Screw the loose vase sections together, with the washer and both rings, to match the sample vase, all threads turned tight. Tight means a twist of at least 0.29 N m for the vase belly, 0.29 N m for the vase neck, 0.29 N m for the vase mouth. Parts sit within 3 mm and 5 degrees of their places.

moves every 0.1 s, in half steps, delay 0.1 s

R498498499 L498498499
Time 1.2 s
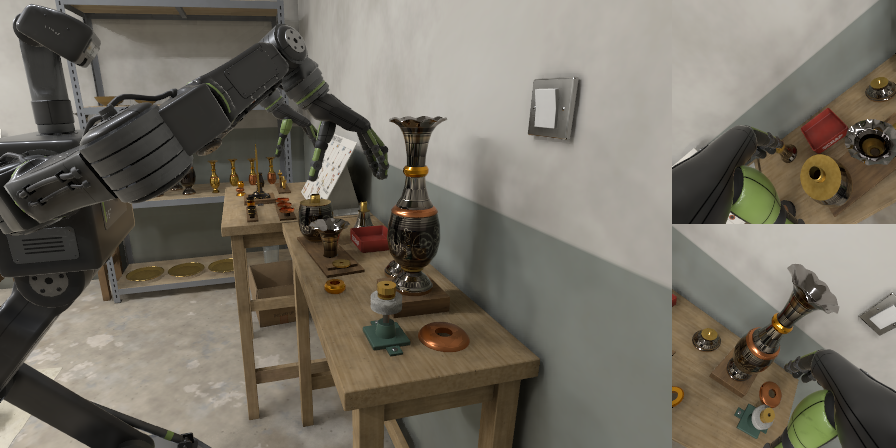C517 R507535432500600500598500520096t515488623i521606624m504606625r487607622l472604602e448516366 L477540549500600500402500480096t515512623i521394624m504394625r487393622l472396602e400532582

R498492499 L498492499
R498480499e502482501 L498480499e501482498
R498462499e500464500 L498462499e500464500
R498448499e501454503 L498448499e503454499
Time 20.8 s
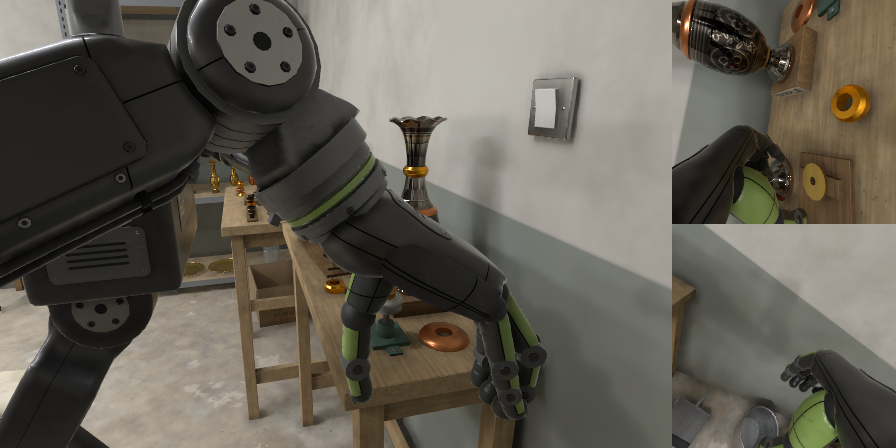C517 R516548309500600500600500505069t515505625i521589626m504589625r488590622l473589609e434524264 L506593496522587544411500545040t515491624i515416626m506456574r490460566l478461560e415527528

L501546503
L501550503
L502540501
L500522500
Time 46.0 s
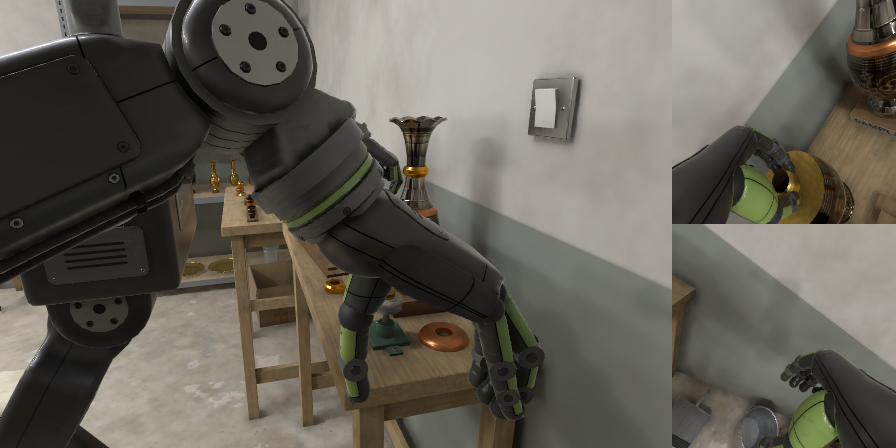C517 R516548309500600500600500505069t515505625i521589626m504589625r488590622l473589609e434524265 L532562511499600501405499531021t515472624i523438625m505435625r490457556l478458551e435508527

L498518504499596502500
L501518503499596502500t502479493i499509497m500510496
L502518501497588501500
L500518500498554499500
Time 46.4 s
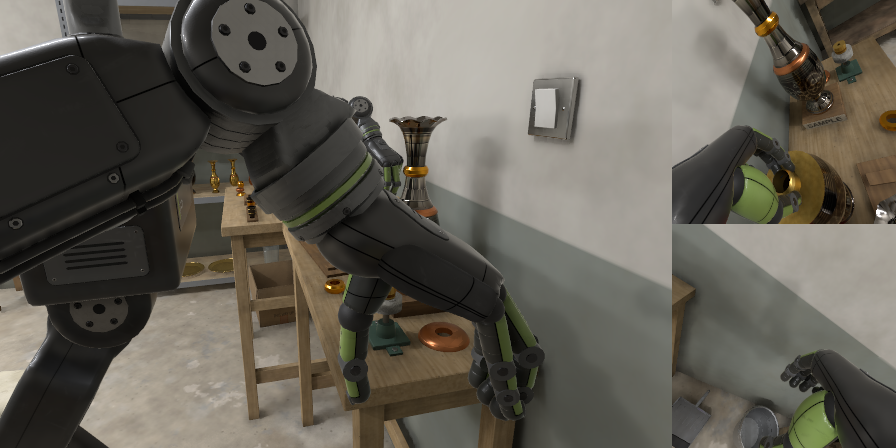C517 R516548309500600500600500505069t515505625i521589626m504589625r488590622l473589609e434524265 L532562511500600501447499585021t517473624i524438625m505436625r490457556l478458551e447512524

hold
hold
L501500503500500500500t499480494m500508497
L502504501t499490498i499504499m500504499
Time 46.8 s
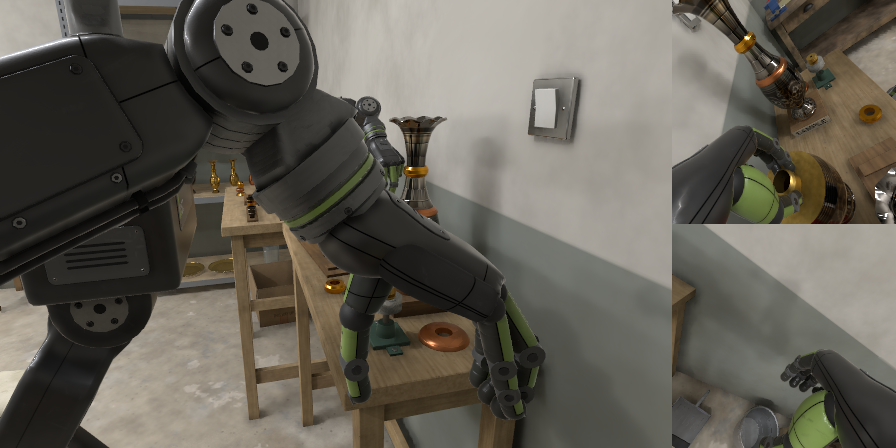C517 R516548309500600500600500505069t515505625i521589626m504589625r488590622l473589609e434524265 L532562511501600501460499592021t518473624i524438625m505436624r490457556l478458551e453513522

L503508499497502501500t501500500i499500500m500500499
L500506500t500502500i500498500m500498500
L501502503500494500500t500504500i500496500m500495500
L501500503500458500500t499509500i500488500m500489501r500501502l500501502
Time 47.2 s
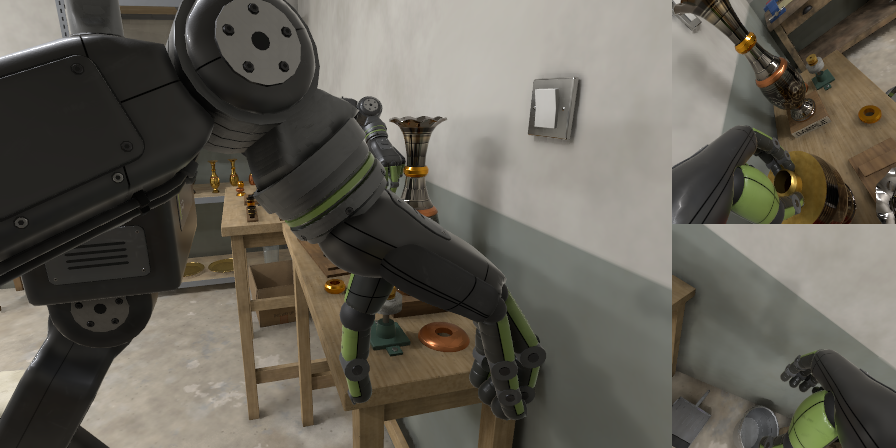C517 R516548309500600500600500505069t515505625i521589626m504589625r488590622l473589609e434524264 L532562511500600500461500592025t518475624i524436625m505435624r490457556l478458551e454513522

L499500502500420500500t497509500i500486500m501490501r500501504l500501503
L496500500500408500500t497509500i500486500r501503505l501502506e419486524
L496500500501410498500t497502500i500490500r500501506l500501504
L497500501501416498500t499498500i500496500m501498500r500500504
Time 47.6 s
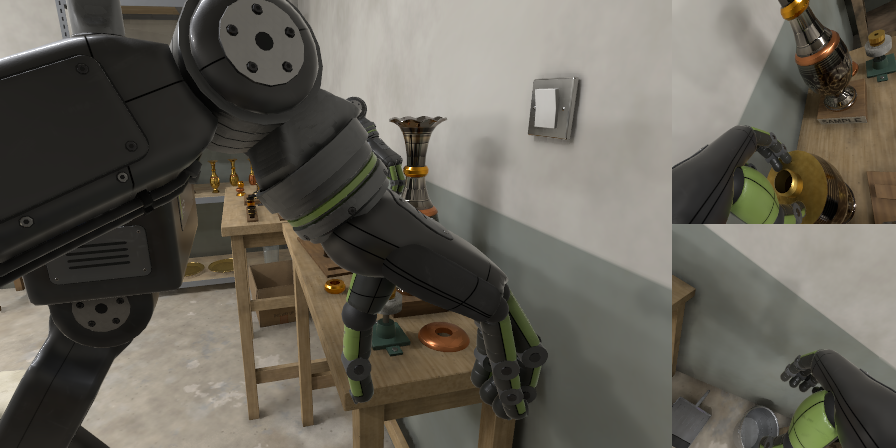C517 R516548309500600500600500505069t515505625i521589626m504589625r488590622l473589609e434524264 L532562511499600501419499558047t516485624i524422625m506425625r490460560l478460555e442511526

L500500500498420499500i500502500m500498500r500500504l500500502
L500500500498422499500i500505501r500500502
L500500500500422500500i500500501r500500503l501501503
L498500499502422501500t500493499i500501500m500503500r500500501l501501501
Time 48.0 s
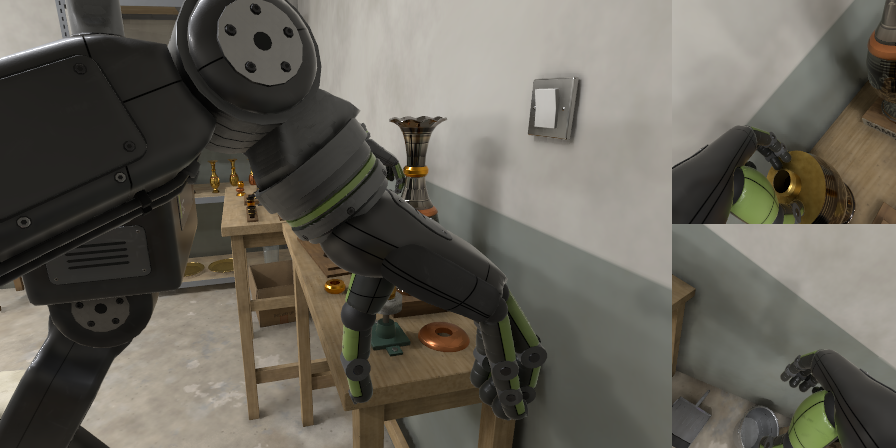C517 R516548309500600500600500505069t515505625i521589626m504589625r488590622l473589609e434524264 L532562511500600500400500503045t515482624i524422625m506423625r490460565l478460558e434509527

L500502500502418501500t501488498i499503499m500506499r500500497l501500498
L500502500500408500500t501488498i499505499m500506499r500500497
L500502500500400500500t500505501i500502501m500498501r500500501l500500501e564480481
L501500503502396501500t499510502m500496501r500500502l500500502
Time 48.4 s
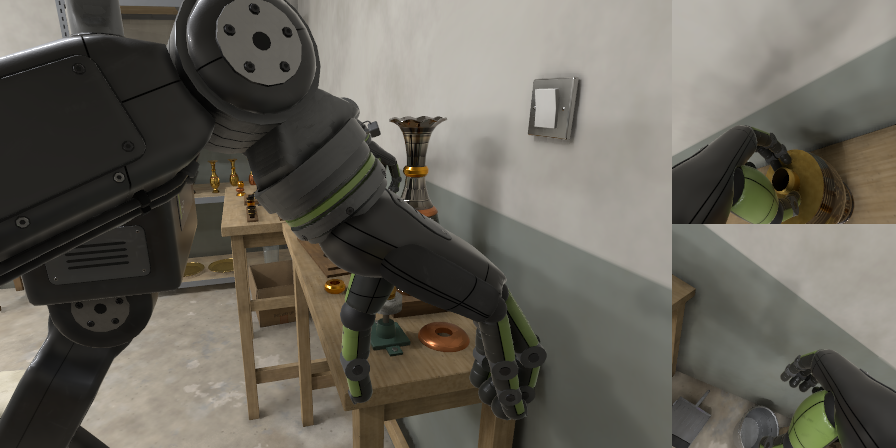C517 R516548309500600500600500505069t515505625i521589626m504589625r488590622l473589609e434524264 L532562511500600500418500442030t516472623i523426624m506429624r490460563l479460556e439507526

L501500503501396503500t499511502i500498501r500500502
L500502500501396503500t500504500i500498500r500500501l500500501e590484457
L498502499501396503500i500498500
L497502501499396502500
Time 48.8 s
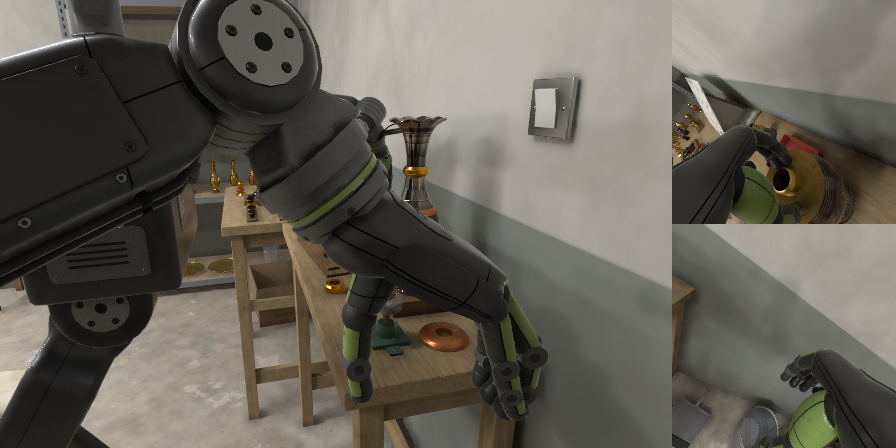C517 R516548309500600500600500505069t515505625i521589626m504589625r488590622l473589609e434524264 L533562511501600501481501402043t514483624i524425626m506424625r490460566l478461559e456503519

L498502499499412502500e566502456
L498500499499450502500
hold
hold
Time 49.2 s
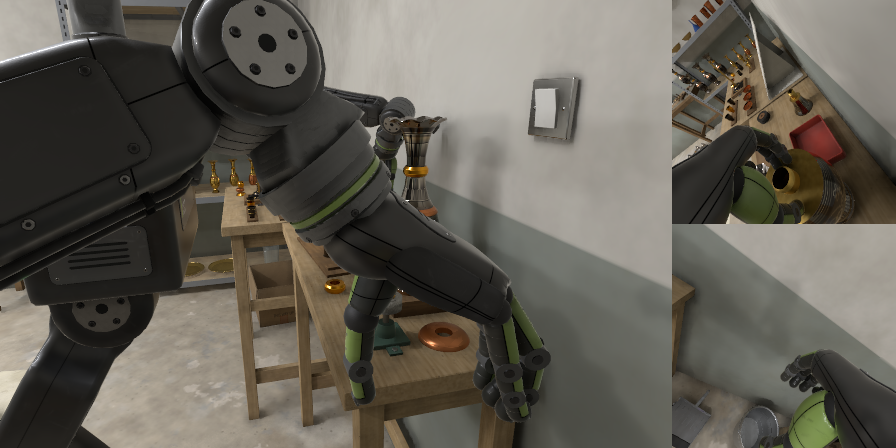C517 R516548309500600500600500505069t515505625i521589626m504589625r488590622l473589609e434524265 L533562511500600501531501405043t515482624i524424626m506424625r490460566l478461559e469503511

Lt500497500i500504500m500503500
L495506502t500488500i500513500m500512500
L494512504
L495516502497500501500t500489500i499513499m500511500
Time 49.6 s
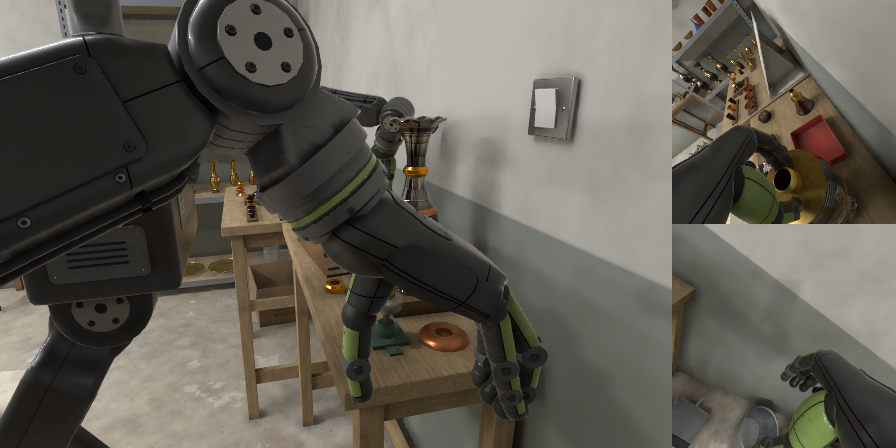C517 R516548309500600500600500505069t515505625i521589626m504589625r488590622l473589609e434524265 L532562512500600501531501405032t515476624i525427626m506431625r490460566l478461559e469503511

L496518500497502503500t500502500
L497518501497532503500t500495499i499506499m500502499
L497516501497568501500t500487496i499505498m500506497r500500497l501500498
L497516501497590501500t501479494i498510497m500508496
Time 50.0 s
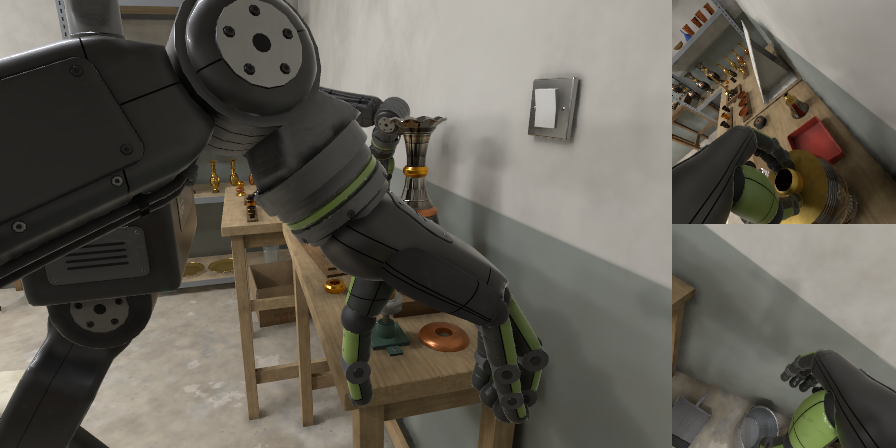C517 R516548308500600500600500505069t515505625i521589626m504589625r488590622l473589609e434524265 L532562512500600501516501401024t516475624i524435626m506436625r490460566l478461559e467503513

L497514501497596503500m499509496r500500497l501499497
L497514501497596503500t501480494i498512497m499510496r500500497
L498514499497596501500i499511497r500500497l501500498
L496514498499596502500r500500497l500500498
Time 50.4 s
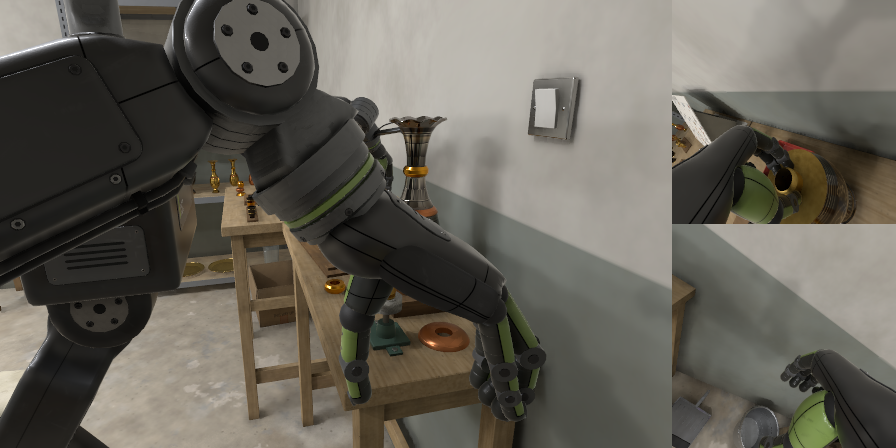C517 R516548309500600500600500505069t515505625i521589626m504589625r488590622l473589609e434524265 L532562512501600500450500413022t516473624i523435625m506437625r490460562l479460556e452505522

L496516498499596502500
L496516498497594503500r500500497l500500498
L496516498497596503500
L496516500499596502500r500499497l500499498
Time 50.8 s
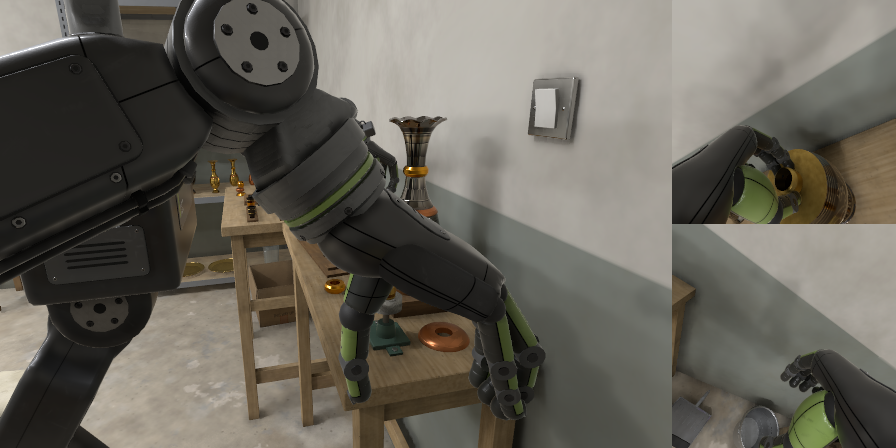C517 R516548309500600500600500505069t515505625i521589626m504589625r488590622l473589609e434524265 L532562512500600500406500466022t516473624i524435625m506437625r490460559l479460554e437509527

L496518500499594502500
L496518500499594502500
L495518502499594502500r499499499l500499499
L497518503499596502500
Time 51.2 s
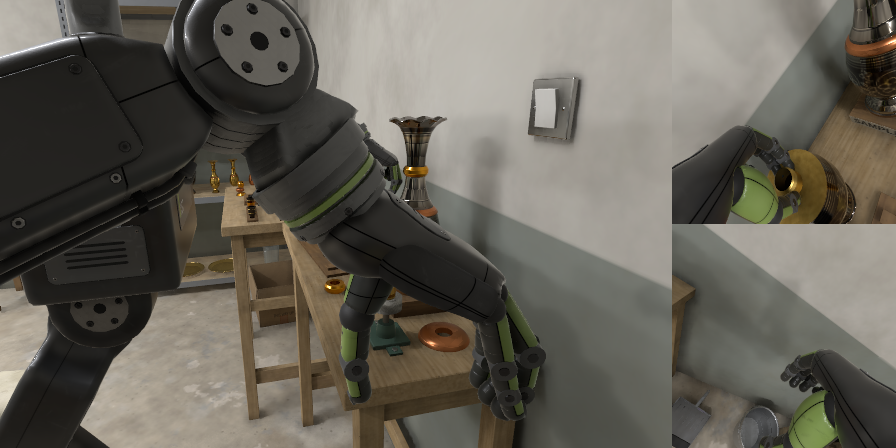C517 R516548309500600500600500505069t515505625i521589626m504589625r488590622l473589609e434524264 L532562512501600500406500533022t516472624i524435625m506436625r490459557l478459552e434512528

L497518501499596502500
L496516500501596503500i498512497r500498499
L496516500499584502500
L497516501499550502500
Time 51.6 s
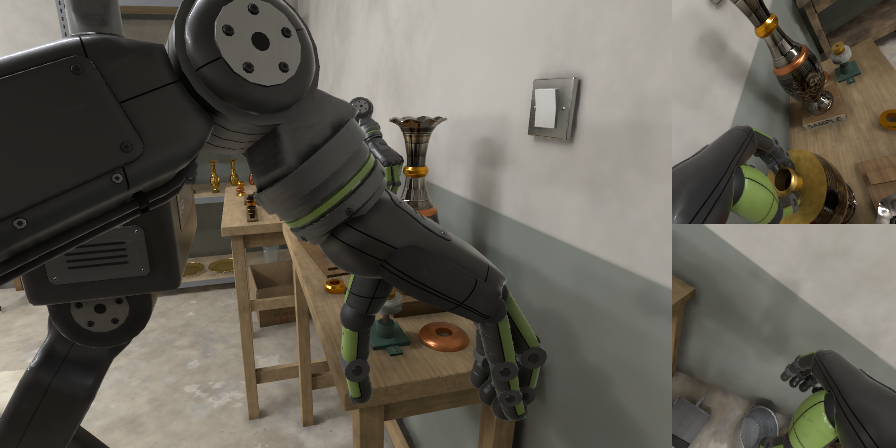C517 R516548309500600500600500505069t515505625i521589626m504589625r488590622l473589609e434524265 L532562511500600500448500586022t516473624i524436625m505437625r490458556l478458551e447515525

hold
L495516502
hold
L499500502500500500500t500487497i499507498m500505498
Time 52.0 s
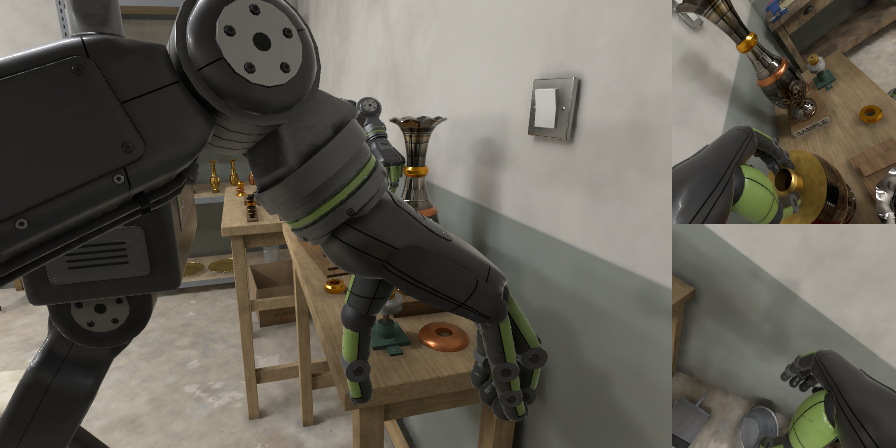C517 R516548309500600500600500505069t515505625i521589626m504589625r488590622l473589609e434524265 L532562511500600500460500592022t516473624i523436625m505437625r490457556l478458551e453516522

L497504503t500497500i500502500m500501500
L496508505500502500500t500502500i500499500m500499500
L494504504t500504500i500496500m500497500
L494502504502488501500t500507500i500492500m500492500r500501501l500500501
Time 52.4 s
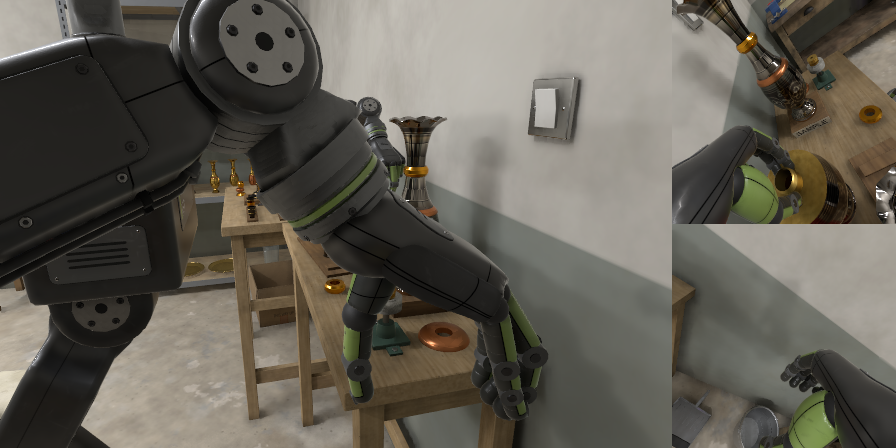C517 R516548309500600500600500505069t515505625i521589626m504589625r488590622l473589609e434524264 L532562511500600499461501592024t516474624i524435625m505435625r490457556l478458551e453516522

L496502505502450501500t500510500i500488500m500488500r500502503
L496500505500416500500t500511500i500487500m501487500r500503504l501502505
L497500503500406500500t499505500i500489500m501490500r500501506l500501504e419486522
L498500499500408500500t499500500i500492500m501493500r500501504
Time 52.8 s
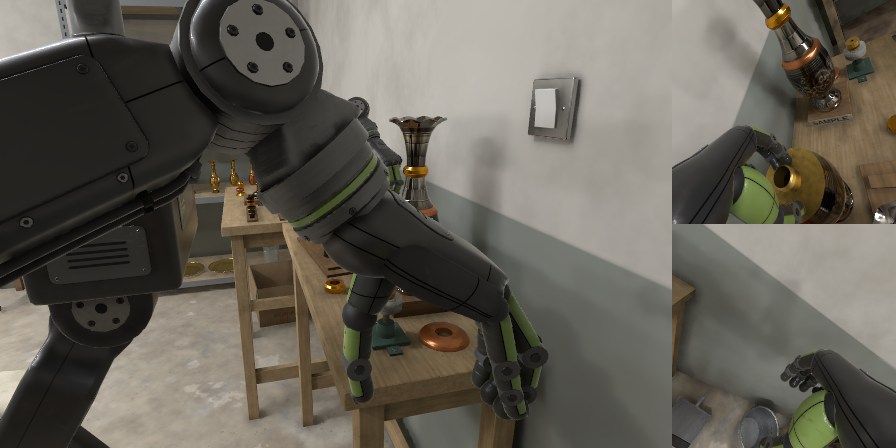C517 R516548309500600500600500505069t515505625i521589626m504589625r488590622l473589609e434524265 L531562512499600500427499568046t516485624i524424625m506423625r490459559l478460554e444516526

L501500498501412498500t500497500i500496500m501497500l501502503
L501502498501418498500i500499500r500500502l501501503
L500500500500420500500i500501500m500501500r500500502l501501503
L500500500500420500500i500498500m500497500r500500503
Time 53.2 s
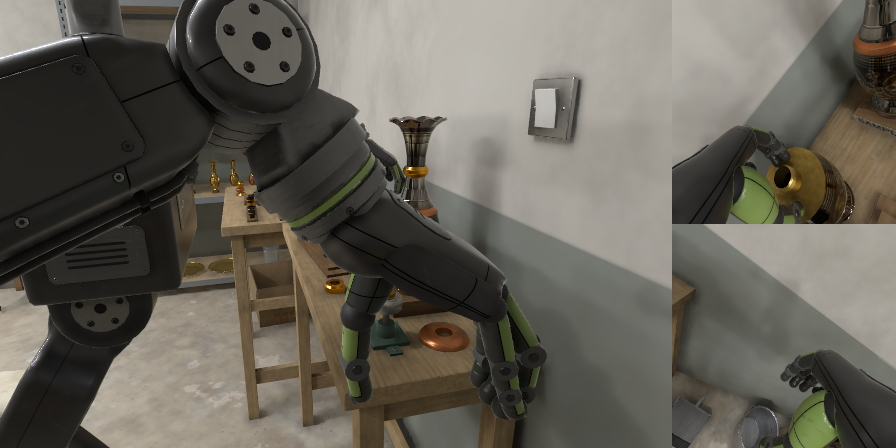C517 R516548309500600500600500505069t515505625i521589626m504589625r488590622l473589609e434524264 L532562512500600500401500512049t515483624i524419625m507419625r490460563l479461558e434513528

L499502502502418501500t500492499i500504500m499503500r500500501
L500502500501410503500t501483497i499508499m499507499r500499498l500500498
L500502500501402503500t501479495i499511499m499511498r500500497l501500497
L500502500502396501500t501485497i499510499m500509499r500500497
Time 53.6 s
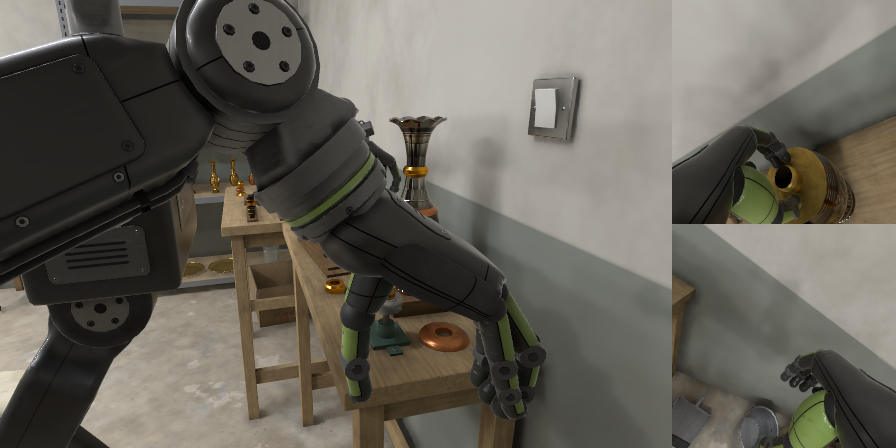C517 R516548309500600500600500505069t515505625i521589626m504589625r488590622l473589609e434524264 L531562512500600499413499450034t516472623i523424625m506423624r490459564l479461558e436512527

L501500503502396501500t501493499r500500497l501499497
L501502503501396503500t501500501i500503500m500501501e588490466
L499502502500396504500t501501501r500500497l500500498
L497502501500396504500t500502501i500502500m500499501r500499497l500500498e588490452
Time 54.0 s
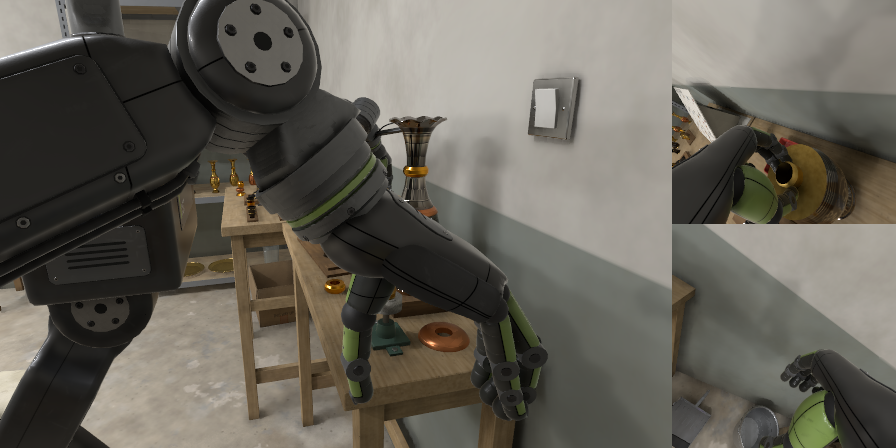C517 R516548309500600500600500505069t515505625i521589626m504589625r488590622l473589609e434524264 L532562512501600500472500404024t515468622i524427624m506429624r490459560l479460555e452510522

L496502498501398503500t501502501i500501501l500499498e579476448
L496500498501430503500t501502501m500499501r500499500l500499499
L496500498499470502500r500500502l500500501
Lt500501500r500500503l500501503
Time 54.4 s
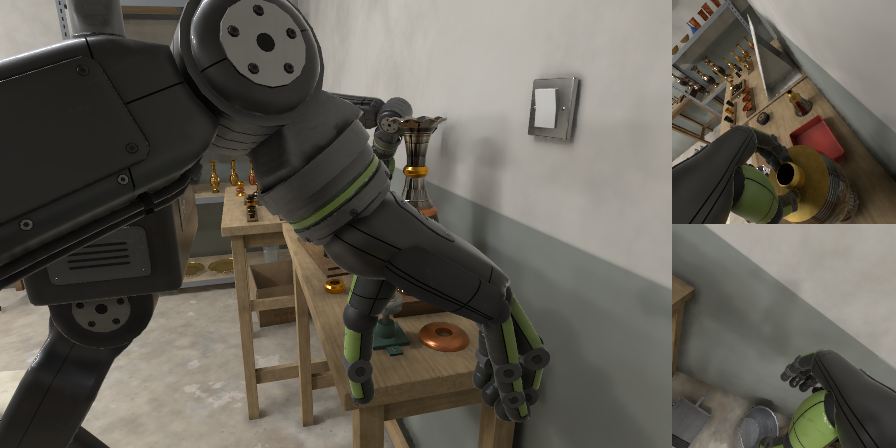C517 R516548309500600500600500505069t515505625i521589626m504589625r488590622l473589609e434524265 L532562512500600501530501405028t516471624i524428625m506428625r490459558l479459553e467507513

Lr500501503
L497502501t499501500r500501503l500500503
L501504507
L507508514r500500502
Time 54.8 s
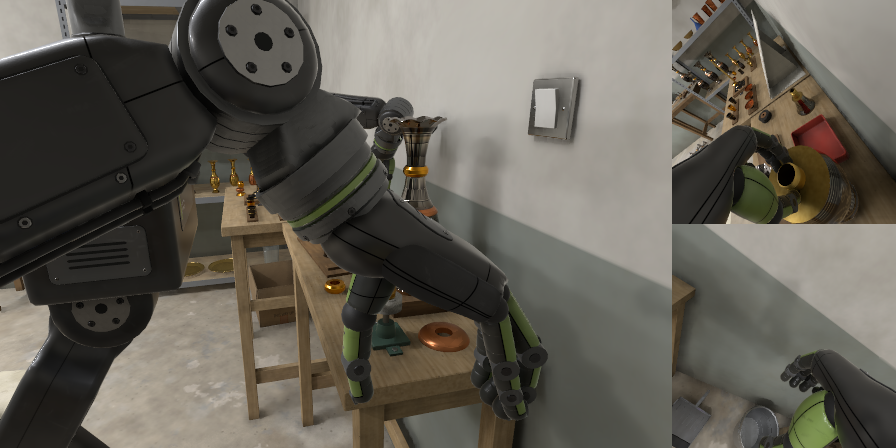C517 R516548309500600500600500505069t515505625i521589626m504589625r488590622l473589609e434524265 L532562512500600501531501405028t515472624i524429625m506428625r490460562l478460556e468507513

L507508514l501500501
L502508510t502499500e501496498
L499508506497500501500r500500501
Ll500501501
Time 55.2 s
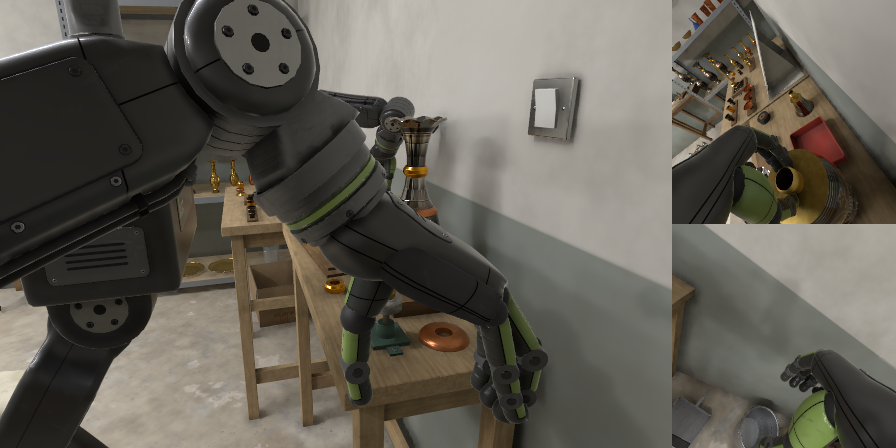C517 R516548308500600500600500505069t515505625i521589626m504589625r488590622l473589609e434524264 L533562514500600500531500405030t512474624i524429625m506428625r490459564l479460558e468506512

L500510504
L500514504t503492499i500502499m500503499
L501518507t504484497i499506499m500507498r499499498l500499498
L501520507t505477494i499509498m500510497r500500497
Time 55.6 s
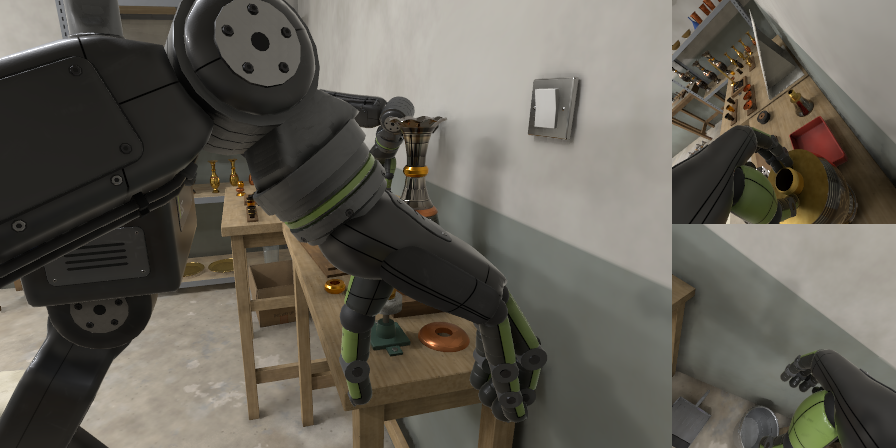C517 R516548308500600500600500505069t515505625i521589626m504589625r488590622l473589609e434524264 L533562514500600499531499405029t511474624i524430625m506429625r490460564l479461558e468506512

L500520509501502503500m500507498l501499497
L499520511501532503500i499507498m500505498r500500497l501499498
L499518511499568502500r500500497l501499498
L498516508499590502500t506481494l500500498
